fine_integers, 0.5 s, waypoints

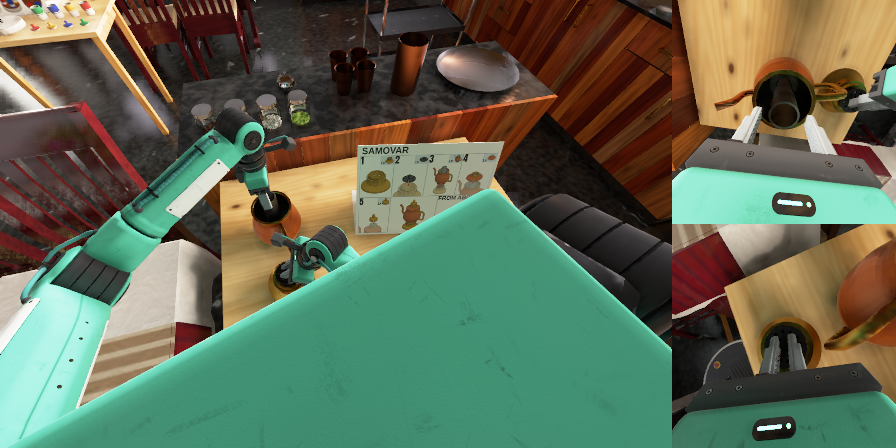R 378 -23 103, 28 50 -82, 87 -49 0, 13. L 555 -65 221, 0 0 -100, -97 26 0, 64. Base. Camera 112 -33 768, 43 -24 -87, -49 -87 0
37789,-2348,10313,-23591,-13877,-7509,1276,55540,-6493,22133,19073,-24926,-34,6405,0,0,0

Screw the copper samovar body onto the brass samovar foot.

37783,-2386,8336,-23594,-13872,-7487,0,55620,-6495,16243,19074,-24932,-5,6405,1,1,-1
